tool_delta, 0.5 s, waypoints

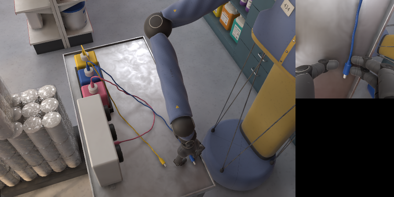R 203 1267 554, 15 99 6, 81 -16 56, 28, tips 0 -26 159, 15 25 160, -15 25 160. Camera 1275, 0 81 58, 100 0 0

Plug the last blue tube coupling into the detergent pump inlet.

R491499501495470497501t500500500i500500500m500501500
